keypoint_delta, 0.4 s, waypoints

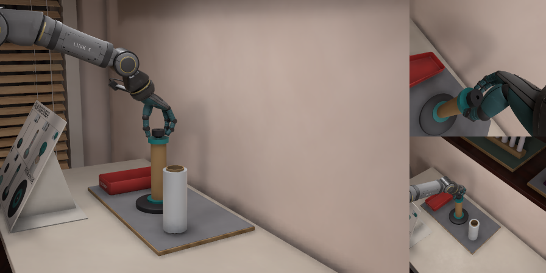R -124 259 1194, -1 100 -1, 80 2 61, 44, tips 12 11 104, 18 67 105, 3 67 105. Base. Camera 1241, 0 22 98, 100 -1 0

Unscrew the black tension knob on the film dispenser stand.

R501496498496501558508500449t500500500i500501500m500501500 B500500500
